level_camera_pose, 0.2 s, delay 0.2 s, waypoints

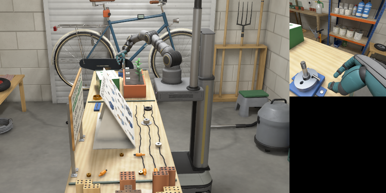R -181 691 2632, 14 82 -55, -99 9 -11, 7, tips 13 26 105, 13 53 105, 6 37 63. Base. Camera 766, 0 34 94, 100 0 0
R455673908514582445401509489007t500500500i500500500m500500500 B500500500

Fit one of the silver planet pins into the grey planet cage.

R456673904517564425403524499007
